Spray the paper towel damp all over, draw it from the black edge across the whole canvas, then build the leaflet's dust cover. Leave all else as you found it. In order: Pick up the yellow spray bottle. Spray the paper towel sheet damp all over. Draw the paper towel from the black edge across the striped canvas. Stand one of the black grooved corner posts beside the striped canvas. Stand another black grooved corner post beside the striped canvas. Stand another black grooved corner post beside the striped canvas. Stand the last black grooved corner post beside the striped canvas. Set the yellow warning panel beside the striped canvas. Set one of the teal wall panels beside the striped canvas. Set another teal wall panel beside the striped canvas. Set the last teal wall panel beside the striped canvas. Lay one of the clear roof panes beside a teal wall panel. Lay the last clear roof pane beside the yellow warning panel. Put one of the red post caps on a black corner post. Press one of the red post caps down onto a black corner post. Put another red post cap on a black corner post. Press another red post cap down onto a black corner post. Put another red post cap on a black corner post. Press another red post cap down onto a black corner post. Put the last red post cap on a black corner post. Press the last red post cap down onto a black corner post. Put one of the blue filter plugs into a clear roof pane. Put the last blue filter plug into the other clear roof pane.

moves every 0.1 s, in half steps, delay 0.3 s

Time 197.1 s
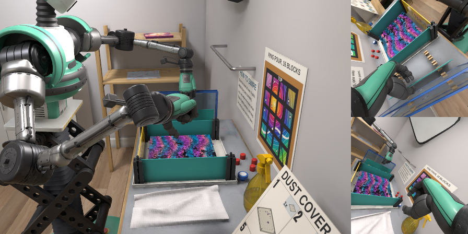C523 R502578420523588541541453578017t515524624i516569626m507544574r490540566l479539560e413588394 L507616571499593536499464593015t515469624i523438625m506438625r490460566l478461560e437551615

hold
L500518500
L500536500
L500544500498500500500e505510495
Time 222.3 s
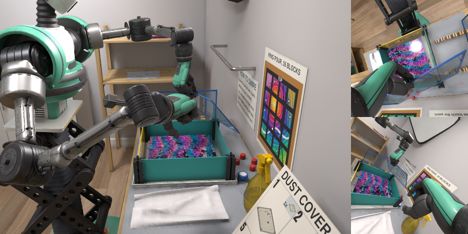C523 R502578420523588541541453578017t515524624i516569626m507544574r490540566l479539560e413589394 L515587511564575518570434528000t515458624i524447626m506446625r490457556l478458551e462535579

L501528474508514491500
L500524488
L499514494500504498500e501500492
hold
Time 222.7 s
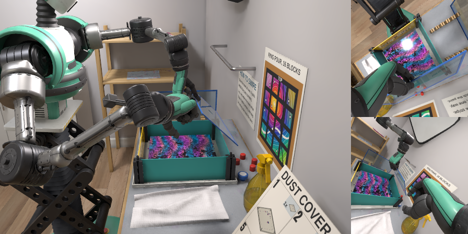C523 R502578420523588541541453578017t515524624i516569626m507544574r490540566l479539560e413589394 L516590499574566511566425507000t515458624i524447626m506446625r490457556l478458551e465535568

L498500498500502498500
hold
hold
hold
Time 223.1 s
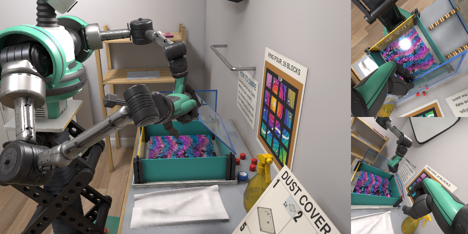C523 R502578420523588541541453578017t515524624i516569626m507544574r490540566l479539560e413589394 L516594497575565509565424503000t515458624i524447626m506446625r490457556l478458551e465535566

L496506501501500492500
L493514503501500484500
L491518502502498480500
L491518502502498480500
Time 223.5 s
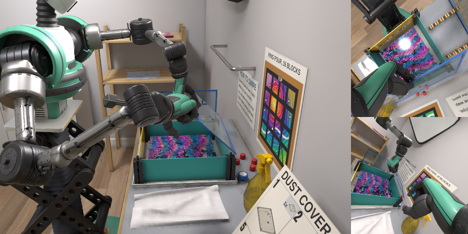C523 R502578420523588541541453578017t515524624i516569626m507544574r490540566l479539560e413589394 L516594497576565509565424503000t515458624i524447626m506446625r490457556l478458551e465535566

L490516500
L490514500501500494500
L492510501500500498500
L494506501
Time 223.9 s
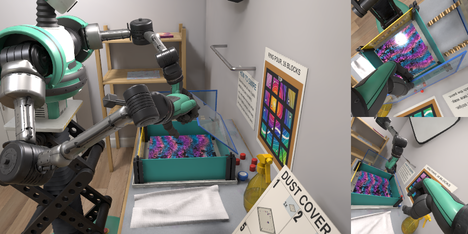C523 R502578420523588541541453578017t515524624i516569626m507544574r490540566l479539560e413589394 L515598498584554511554416502000t515458624i524447626m506446625r490457556l478458551e465536568

hold
hold
Lt507454469
hold
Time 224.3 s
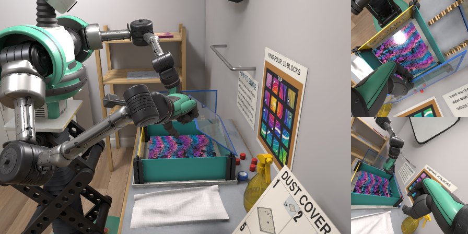C523 R502578420523588541541453578017t515524624i516569626m507544574r490540566l479539560e413589394 L514600498584553511553415502000t515458624i524447626m506446625r490457556l478458551e465537568

hold
L494502499499500496500
L492508499
L490510498
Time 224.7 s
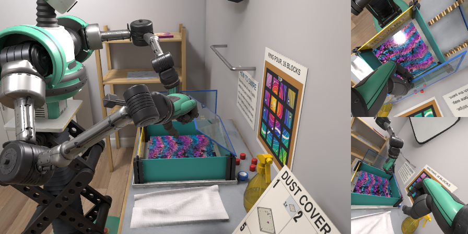C523 R502578420523588541541453578017t515524624i516569626m507544574r490540566l479539560e413589394 L514600498584553511553415502000t515458624i524447625m506446625r490457556l478458551e465537568

L492510501500498498500
L492512501
L490516500498500498500
L488518500499500496500
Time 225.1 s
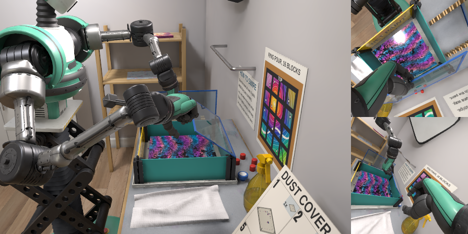C523 R502578420523588541541453578017t515524624i516569626m507544574r490540566l479539560e413589394 L512601497585552511552414503000t515458624i524447625m506446625r490457556l478458551e465537568

L488518500499500496500
L486518499498500498500
L488520500498500498500
L488524500498500498500
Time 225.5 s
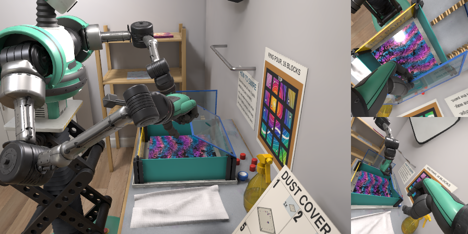C523 R502578420523588541541453578017t515524624i516569626m507544574r490540566l479539560e413589394 L511604497586550511550413504000t515458624i523447625m506446625r490457556l478458551e465539569

L488524500499500496500e500504498
L488526500499500496500t507455470m498524484
L490526500499500496500
L490528500496500497500
